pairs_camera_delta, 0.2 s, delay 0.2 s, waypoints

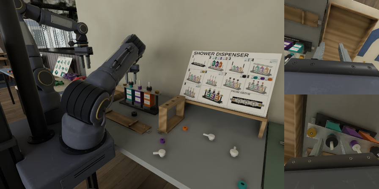R -77 -85 1054, 2 94 34, 96 8 -27, 46. L -360 -181 986, 2 94 35, -88 -14 46, 38. Base. Camera 444, -2 -94 -35

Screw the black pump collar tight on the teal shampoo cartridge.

R: position x=+0 y=+0 z=+0 rotation rx=+0.1 ry=-7.0 rz=-2.5 grip=-24 | L: position x=+0 y=+0 z=+0 rotation rx=+0.0 ry=+0.3 rz=+0.1 | base forward=+0 left=-1 turn_left=+0.0
